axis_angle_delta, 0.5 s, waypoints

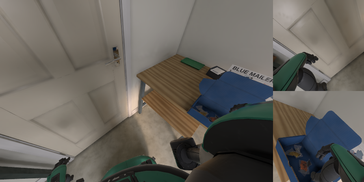R 142 -577 922, 13 -10 -99, 77 -62 17, 44, tips 15 17 124, 23 76 125, 7 77 126, -10 40 66, -22 39 59. L 254 292 646, 17 5 -98, -95 -26 -18, 77, tips 15 -13 124, 21 -106 124, 4 -106 126, -13 -107 121, -21 -38 54. Base. Head -20 42. Camera 117 -29 1329, 63 -25 -74, -34 -94 3

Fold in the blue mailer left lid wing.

right position: 6.5 2.0 0.0; rotation: -0.03 -0.02 1.00 5.8; gripper: 4.4; thumb: 0.0 0.0 0.0; middle: -0.1 0.1 0.0; ring: 0.0 0.0 0.0; little: 0.0 0.0 0.0
left position: 0.0 0.0 0.0; gripper: 7.7; thumb: 0.0 -0.1 0.0; index: -0.1 0.0 0.0; middle: -0.1 0.0 0.0; ring: 0.0 0.0 0.1; little: 0.0 0.0 0.0
base: -0.8 -0.2 -5.4
